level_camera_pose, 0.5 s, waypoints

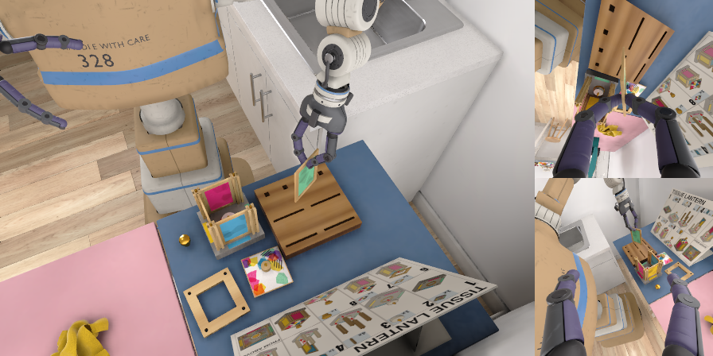R -350 443 462, 82 57 11, -4 24 -97, 126, tips 0 -74 146, 0 74 147. L 56 652 435, -22 94 -26, 76 0 -65, 0, tips 0 8 145, 0 -8 146. Base. Camera 872, -3 85 52, 100 4 0
R412611365582557511496524403126t500500500i500500500 L514663359478594474576500435000t500500500i500500500 B500500500

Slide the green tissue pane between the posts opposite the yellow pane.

R412611365582556510496523403126 L496654356495594466599500486000t500489494i500518491
